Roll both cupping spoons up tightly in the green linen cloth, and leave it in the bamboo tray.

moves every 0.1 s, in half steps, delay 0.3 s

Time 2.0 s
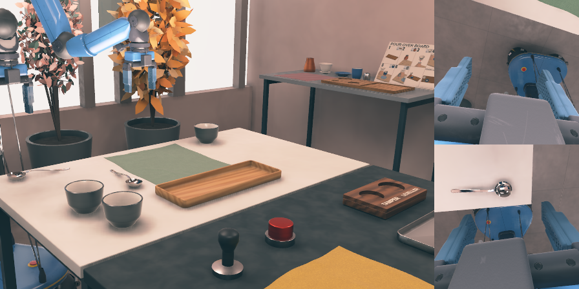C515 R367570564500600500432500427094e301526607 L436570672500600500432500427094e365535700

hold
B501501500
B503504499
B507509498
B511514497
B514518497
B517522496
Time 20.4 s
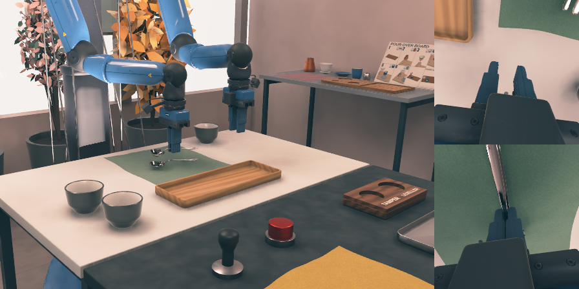C515 R471606609500600500564500423006e397538638 L519591620500600500436500577024e473534686

R500522500500500500518
R500514500
hold
hold
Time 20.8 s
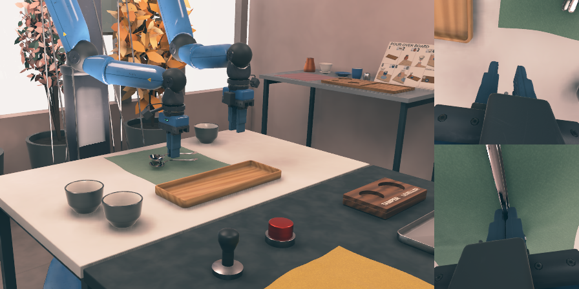C515 R470611609500600500565500424006e397538638 L519591620500600500436500577024e473534686

hold
hold
hold
hold
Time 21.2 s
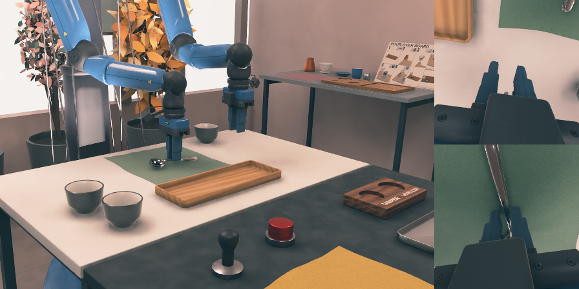C515 R470612609500600500564500424024e398538638 L519591620500600500436500577024e473534686

hold
hold
hold
R501498502
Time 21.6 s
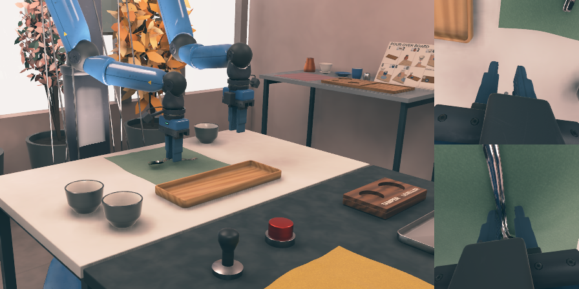C515 R470613609500600500564500423024e398538638 L519591620500600500436500577024e473534686

hold
hold
hold
R497474490
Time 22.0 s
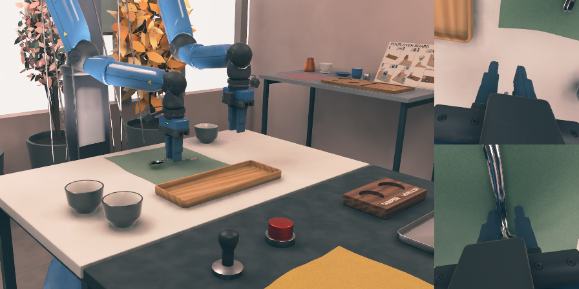C515 R470612609500600500564500423024e398538638 L519591620500600500436500577024e473534686

R495454474 L497504497
R493470442 L483522484
R489496412 L470542471
R488508398 L464552464
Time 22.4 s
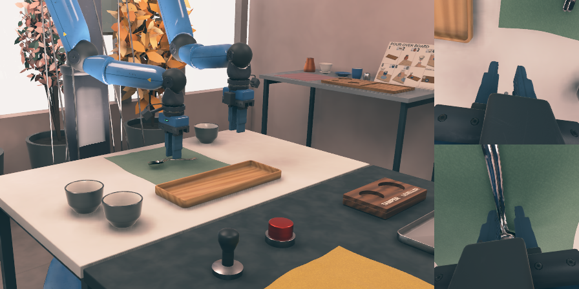C515 R470608608500600500564500424024e397538638 L519591620500600500436500577024e473534686

R489510395 L461552461
R489508402 L461552463
R490506416 L467548467
R494502452 L480526480
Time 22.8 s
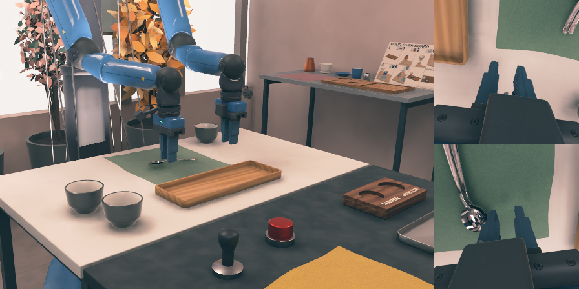C515 R468607588500600500564500423024e400535631 L512601614500600500436500577024e472533682

L493506496
R501498502
hold
hold
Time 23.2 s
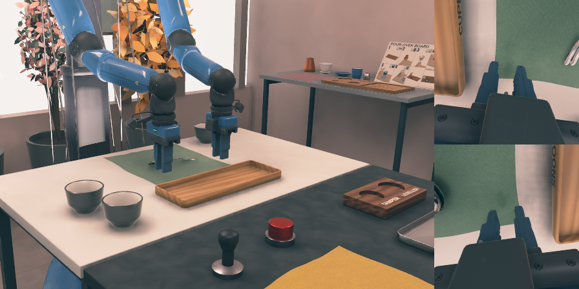C515 R466609573500600501564501424024e405530621 L506609608500600500436500577024e471530677

hold
R500520500 L498518501
R498538501 L497536503500498500500
R500536500 L498536501
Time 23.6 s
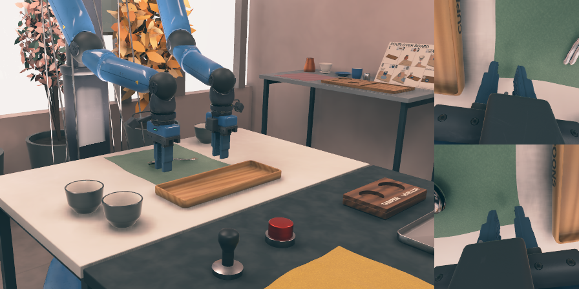C515 R466609574500600500564500424024e405530621 L506609608500600500436500577024e471530677

R500528500 L500528500
R500514500 L501516502
hold
hold
